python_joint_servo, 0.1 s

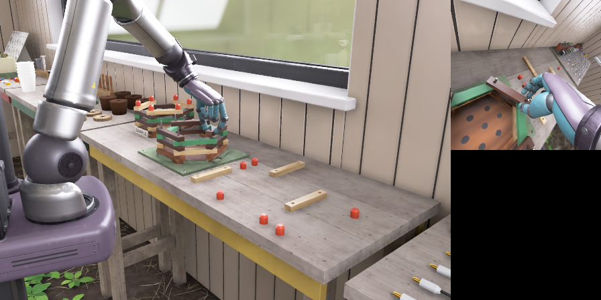R joints -28 22 23 97 -49 68 110, 463 257 106, 1 4 -100, 77 -63 -2, 20, tips 15 33 125, 22 69 126, 3 68 126, -10 40 66, -22 39 60. Torso joints 516. Base. Camera 91 -819 422, 34 88 -32, 93 -36 -1
arm.servo_j([-0.481, 0.381, 0.394, 1.701, -0.852, 1.184, 1.920])
arm.gripper.move(0.020)
arm.move_thumb(0.015, 0.033, 0.125)
arm.move_index(0.022, 0.069, 0.126)
arm.move_middle(0.003, 0.068, 0.126)
arm.move_ring(-0.010, 0.040, 0.066)
arm.move_little(-0.022, 0.039, 0.060)
torso.move(0.516)
base.move(0.000, 0.000, 0.000)

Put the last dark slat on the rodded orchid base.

arm.servo_j([-0.476, 0.349, 0.390, 1.621, -0.802, 1.288, 1.873])
arm.gripper.move(0.039)
arm.move_thumb(0.015, 0.021, 0.124)
arm.move_index(0.023, 0.075, 0.125)
arm.move_middle(0.005, 0.075, 0.125)
arm.move_little(-0.021, 0.039, 0.060)
